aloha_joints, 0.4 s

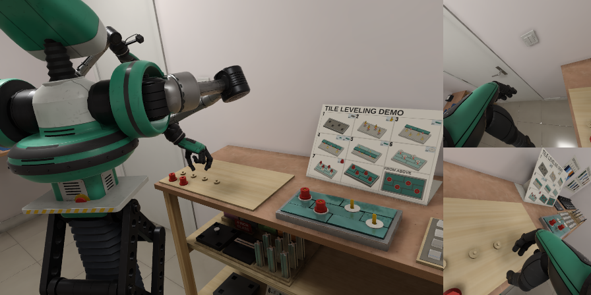R joints 90 42 -115 118 65 -103 163, 365 -207 954, 0 0 -100, 13 -99 0, 37, tips 14 21 124, 24 73 125, 6 73 125, -10 40 66, -21 39 60. L joints 85 19 -49 87 46 -107 47, 548 61 1295, 0 0 -100, -100 0 0, 96, tips 15 12 123, 21 -106 124, 4 -106 125, -13 -107 122, -28 -104 102. Torso joints 375. Base. Camera -705 -555 1412, 92 21 -33, 18 -97 -13
[1.488, 0.326, -0.851, 1.524, 0.811, -1.862, 0.814, 1.00, 0.015, 0.012, 0.123, 0.021, -0.106, 0.124, 0.004, -0.106, 0.125, -0.013, -0.107, 0.122, -0.028, -0.104, 0.102, 1.567, 0.727, -2.010, 2.055, 1.134, -1.794, 2.838, 0.39, 0.014, 0.021, 0.124, 0.024, 0.073, 0.125, 0.006, 0.073, 0.125, -0.010, 0.040, 0.066, -0.021, 0.039, 0.060, 0.375, 0.000, 0.000, 0.000]

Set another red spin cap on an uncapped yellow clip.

[1.488, 0.326, -0.851, 1.524, 0.811, -1.862, 0.815, 1.00, 0.015, 0.012, 0.123, 0.021, -0.106, 0.124, 0.004, -0.106, 0.125, -0.013, -0.107, 0.122, -0.028, -0.104, 0.102, 1.496, 0.428, -1.924, 1.777, 1.178, -1.812, 2.809, 0.39, 0.014, 0.020, 0.124, 0.024, 0.073, 0.125, 0.006, 0.073, 0.125, -0.010, 0.040, 0.066, -0.021, 0.039, 0.060, 0.375, 0.000, 0.000, 0.000]
